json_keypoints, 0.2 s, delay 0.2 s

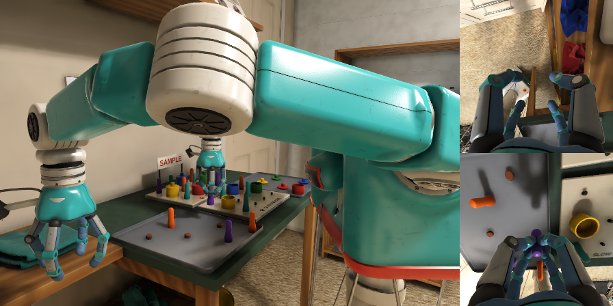R 414 -207 99, 1 1 -100, -97 -23 -1, 9, tips 0 -10 123, 11 0 122, 0 12 123, -11 0 122. L 576 244 112, 0 0 -100, 99 13 0, 60, tips 0 37 123, 37 0 123, 0 -37 123, -37 0 123. Base. Camera 289 676 363, 8 -98 -16, -100 -8 1
{"right": {"points": [413.0, -207.8, 218.9, 428.4, -203.8, 99.1, 400.3, -210.4, 98.7], "thumb": [0.0, -10.1, 122.7], "index": [11.1, 0.0, 122.5], "middle": [0.0, 12.1, 122.9], "ring": [-11.4, 0.0, 122.2]}, "left": {"points": [575.1, 243.8, 231.9, 615.1, 249.6, 112.0, 536.1, 239.0, 111.7], "thumb": [0.0, 36.6, 123.2], "index": [36.6, 0.0, 122.9], "middle": [0.0, -36.6, 123.1], "ring": [-36.6, 0.0, 123.2]}, "base": [0.0, 0.0, 0.000]}

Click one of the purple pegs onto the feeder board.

{"right": {"points": [423.4, -300.5, 224.7, 434.1, -298.4, 104.7, 414.4, -301.7, 104.6], "thumb": [0.0, 16.7, 101.8], "index": [-24.8, 0.0, 90.5], "middle": [0.0, -25.9, 90.0], "ring": [22.6, 0.0, 92.3]}, "left": {"points": [575.0, 243.7, 231.4, 615.1, 249.5, 111.6, 535.8, 239.0, 111.2], "thumb": [0.0, 37.3, 123.3], "index": [37.3, 0.0, 123.2], "middle": [0.0, -36.7, 123.0], "ring": [-36.7, 0.0, 123.1]}}
